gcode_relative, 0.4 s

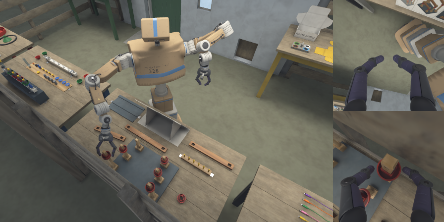R 601 -519 1076, 63 -24 -74, -34 -94 1, 67, tips 0 -42 146, 0 42 146. L 308 260 1204, 2 4 -100, -53 -85 -5, 20, tips 0 19 146, 0 -18 147. Base. Camera 1230 -246 2200, -60 14 -79, 27 96 -4

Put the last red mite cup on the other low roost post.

T1 G91 G1 X-4.6 Y1.4 Z14.5 A0.0 B0.0 C0.0 S68.9
T2 G91 G1 X0.0 Y0.0 Z0.0 A0.0 B0.0 C0.0 S20.9
